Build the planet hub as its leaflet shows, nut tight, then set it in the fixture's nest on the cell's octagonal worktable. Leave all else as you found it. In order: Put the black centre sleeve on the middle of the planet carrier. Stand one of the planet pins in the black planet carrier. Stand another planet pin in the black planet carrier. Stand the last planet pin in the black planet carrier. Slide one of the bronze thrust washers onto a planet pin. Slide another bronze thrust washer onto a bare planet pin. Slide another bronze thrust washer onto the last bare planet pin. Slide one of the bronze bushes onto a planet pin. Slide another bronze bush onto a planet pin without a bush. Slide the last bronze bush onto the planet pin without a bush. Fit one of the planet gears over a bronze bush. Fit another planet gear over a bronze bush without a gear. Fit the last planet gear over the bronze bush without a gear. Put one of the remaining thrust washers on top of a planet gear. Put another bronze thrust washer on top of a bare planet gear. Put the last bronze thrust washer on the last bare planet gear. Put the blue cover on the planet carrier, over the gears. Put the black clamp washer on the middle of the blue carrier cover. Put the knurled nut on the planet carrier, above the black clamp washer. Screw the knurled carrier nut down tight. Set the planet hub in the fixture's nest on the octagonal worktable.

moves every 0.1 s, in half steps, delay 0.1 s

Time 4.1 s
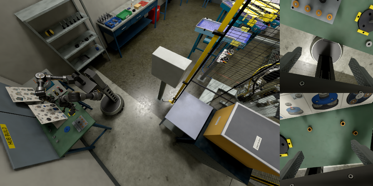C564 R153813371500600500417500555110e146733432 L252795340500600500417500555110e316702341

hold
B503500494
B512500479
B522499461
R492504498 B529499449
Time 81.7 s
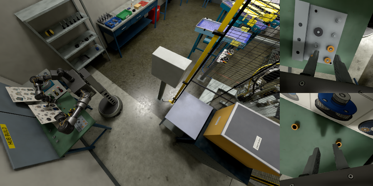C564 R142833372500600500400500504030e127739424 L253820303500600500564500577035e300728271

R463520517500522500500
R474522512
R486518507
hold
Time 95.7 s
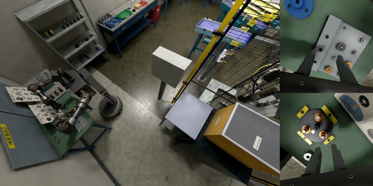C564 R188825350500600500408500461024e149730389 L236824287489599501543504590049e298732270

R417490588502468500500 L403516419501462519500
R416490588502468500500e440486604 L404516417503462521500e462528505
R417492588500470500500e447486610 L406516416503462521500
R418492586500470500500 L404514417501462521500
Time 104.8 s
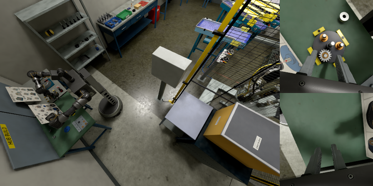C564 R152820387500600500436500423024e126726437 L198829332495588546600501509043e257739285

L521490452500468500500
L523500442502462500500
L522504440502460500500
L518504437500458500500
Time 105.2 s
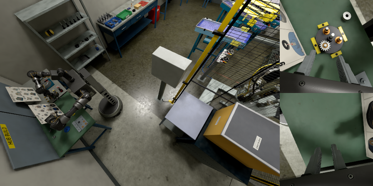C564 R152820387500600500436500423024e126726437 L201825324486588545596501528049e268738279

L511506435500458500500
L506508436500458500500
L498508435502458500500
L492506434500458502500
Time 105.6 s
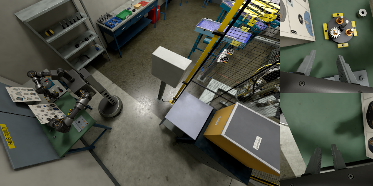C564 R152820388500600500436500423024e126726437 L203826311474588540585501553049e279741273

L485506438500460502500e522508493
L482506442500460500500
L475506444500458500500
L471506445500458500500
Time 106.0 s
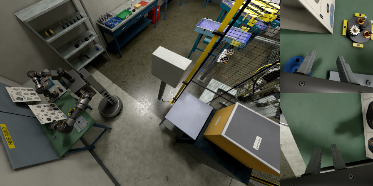C564 R152820387500600500436500423024e126726437 L201827299464588531567501574049e284743271

L467506444500458502500
L463506443500458502500
L459506444500458502500
L452506444500458502500
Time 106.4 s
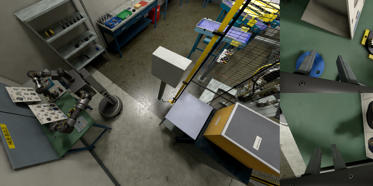C564 R152820387500600500436500423024e126726437 L195828288456588520543501590049e284746271

L450506446500458502500e466506510
L448506445500458500500
L448506443500458500500
L448508443500458502500
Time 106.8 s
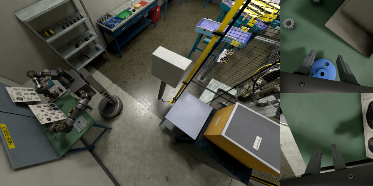C564 R152820387500600500436500423024e126726436 L186830277452587507517501599049e278748273

L448506445500458502500
L450506446500458502500
L450504446500458502500
L452508446500458500500
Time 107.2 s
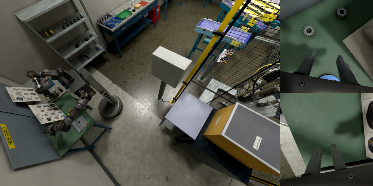C564 R152820387500600500436500423024e126726436 L176831266451587494488500599049e268751277

L455508449500458500500
L460508455500460500500
L465512460498466501500
L468514463498472501500
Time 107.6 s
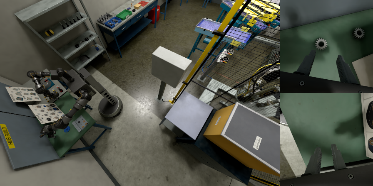C564 R152820387500600500436500423024e126726436 L167833256455587482462499592049e256755285

L476520473498482500500
L484520483
L491514494
hold
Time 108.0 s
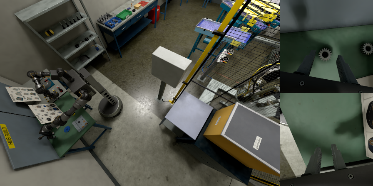C564 R152820387500600500436500423024e126726436 L162836251458587475450500586049e246760294

hold
hold
hold
L500518500
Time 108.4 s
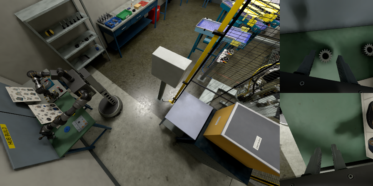C564 R152820387500600500436500423024e126726436 L162837251457587475450500586049e245760295

L500536500
L500542500
L498532500500500502500
L500518500
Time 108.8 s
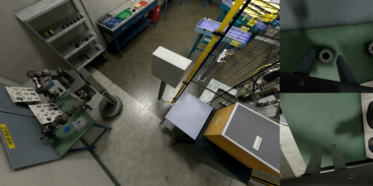C564 R152820387500600500436500423024e126726436 L162842251458587475450500586049e244764297

hold
hold
L500500500500500500473
hold
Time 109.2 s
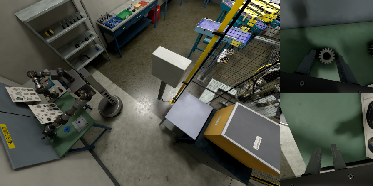C564 R152820387500600500436500423024e126726436 L162844251457587475450500586049e244766297

hold
hold
hold
hold
L500476500
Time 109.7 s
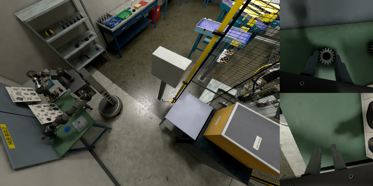C564 R152820387500600500436500423024e126726436 L162844251457587475450500586034e243766297

L502450500
L505418503
L515406512500502500500
L531420531500512500500
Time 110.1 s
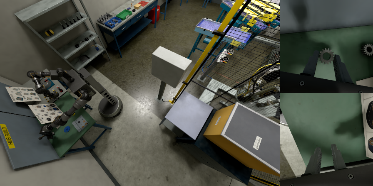C564 R152820387500600500436500423024e126726436 L162834251457587475450500586034e246760293

Re500500500 L549450550502524500500e585452433
L571478568502536500500
L584492582502540499500
L591498589502542499500
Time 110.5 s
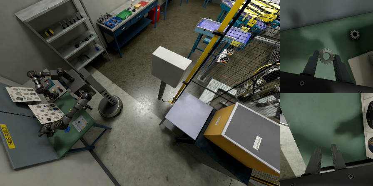C564 R152820387500600500436500423024e126726436 L172825261453586482465500594034e262751281

L587500595502542499500
L580502599500544500500e578494468
L570502605500544500500
L558502610502544500500
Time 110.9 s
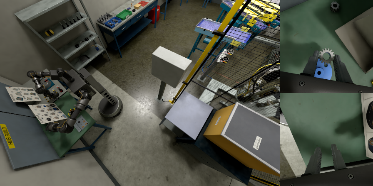C564 R152820387500600500436500423024e126726436 L188825279450586495492501600034e280750272

L547502613502544499500
L534502618502544499500
L521502621500544498500e478496505
L506502628500544498500e458496512
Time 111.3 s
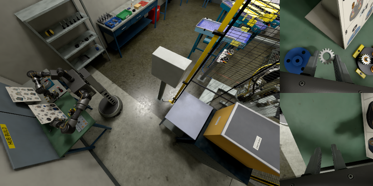C564 R152820387500600500436500423024e126726436 L197825301451587510520500598034e286750271

L496500629500542500500e444498517
L490500628502540500500e437502521
L487500625502540500500
L487500614500538500500
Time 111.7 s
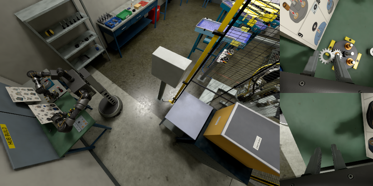C564 R152820387500600500436500423024e126726436 L196825325456587523546500589034e277750274

L489498598500532500500
L492498570500522500500
L497500545502514500500
L499500520
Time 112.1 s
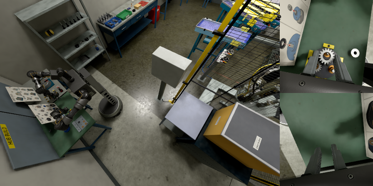C564 R152820388500600500436500423024e126726436 L193825343461587531563500578034e265750279

hold
hold
hold
hold
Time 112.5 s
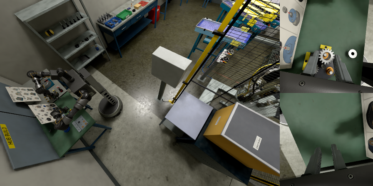C564 R152820387500600500436500423024e126726436 L193825344461586532564500577034e263751280

L499520504
L497540505
L497554505
L497552503e492532508
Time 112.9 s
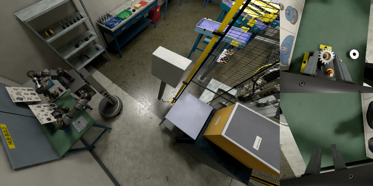C564 R152820387500600500436500423024e126726436 L193830345461586532564500577034e263754281

L500538502e494522507
L500524500
L500518498
L502520499
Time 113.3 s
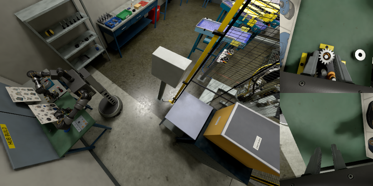C564 R152820387500600500436500423024e126726436 L193837345461587532564500577034e262759281

L500520500
L500518500
hold
L502504500
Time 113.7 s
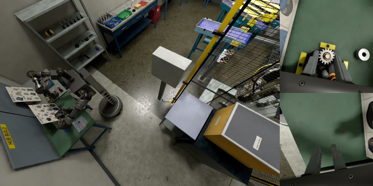C564 R152820387500600500436500423024e126726436 L193841345461586532564500577034e262762282

hold
hold
L500502500498500500510
L500502500498500500509
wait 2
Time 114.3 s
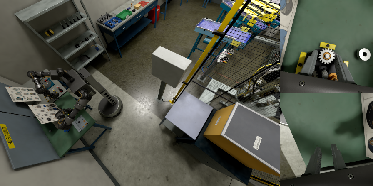C564 R152820387500600500436500423024e126726436 L193841345461587531564501577044e262762282

L500486500
L500462500
L502436499
L503416495
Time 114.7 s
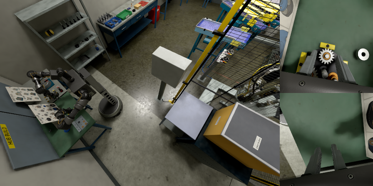C564 R152820387500600500436500423024e126726436 L193838345461587531564500577043e262760282

L510424484501496496500e514434487
L518446470501486494500
L528474454501474490506
L536490441501466488500
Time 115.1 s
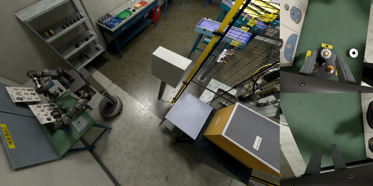C564 R152820388500600500436500423024e126726436 L194825342462587530561499579043e264749280

L540494432500460485500
L544498427500460485500
L544496427500460485500
L546498425500460485500e546478483
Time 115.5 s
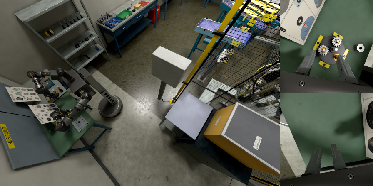C564 R152820387500600500436500423024e126726436 L202823330463590521539495592049e272746276

L546496425500460485500e543474486
L546496425500460485500
L546496427500460485500
L548498426500458485500
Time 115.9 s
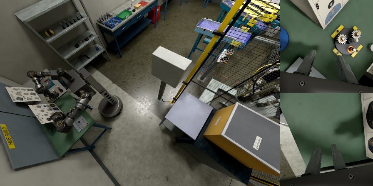C564 R152820387500600500436500423024e126726436 L211822315467594512513492599049e281742272

L548498428500460485500
L548496426500460485500
L548496428500460485500e534480494
L546496425500458485500
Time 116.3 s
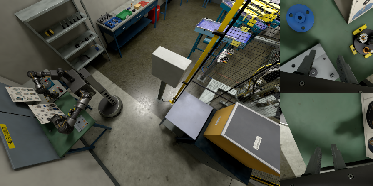C564 R152820387500600500436500423024e126726436 L220822301474597504485492599049e289740270

L548496428500460485500
L548496428500460485500
L548496428500460485500e523480500
L547496429500460485500e518468503
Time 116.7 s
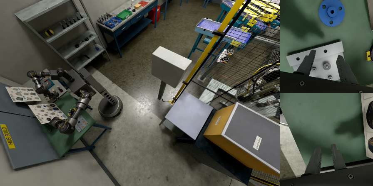C564 R152820387500600500436500423024e126726436 L229821287483599498458495591049e296737269

L540496440499466487500
L530496456498476491500
L517498473500486494500
hold
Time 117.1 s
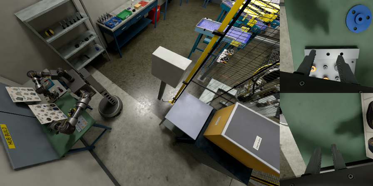C564 R152820387500600500436500423024e126726436 L237820275492600495439499579049e299733270

L503500497
hold
hold
B504500496
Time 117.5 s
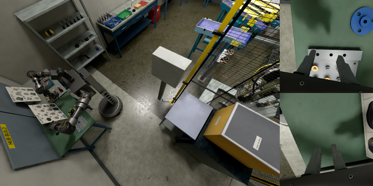C564 R152820387500600500436500423024e126726436 L238820274494600495436500577049e299733270

B516500485
L498502500 B531499468
R491504496 L491506496 B544498452
L485506496 B552497444
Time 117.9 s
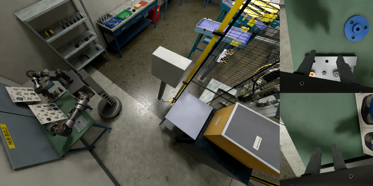C564 R146820388499600500432499427024e122726436 L226820270492600495440499580049e290733264

R491504502 B553497445
B545497451
B532498464
L511494505 B516498481
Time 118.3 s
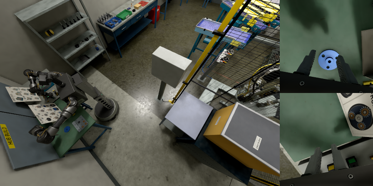C564 R125821392501600500422500437024e111726444 L187821264493600497452500588049e252733250

hold
R508496500 L512496501
hold
L499502498
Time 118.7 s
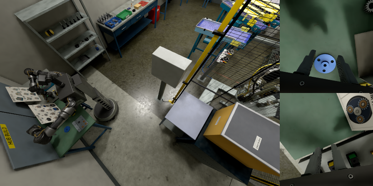C564 R125820394500600500421500439024e109726447 L185820265493600496454500589049e243733247

hold
hold
hold
hold
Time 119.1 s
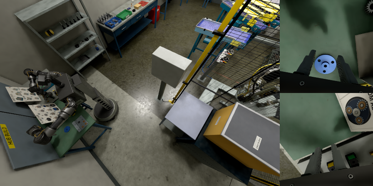C564 R124821393500600500421500439024e109726447 L184820264493600497454500589049e244733247

hold
hold
L480508491 B500500500
L458514479
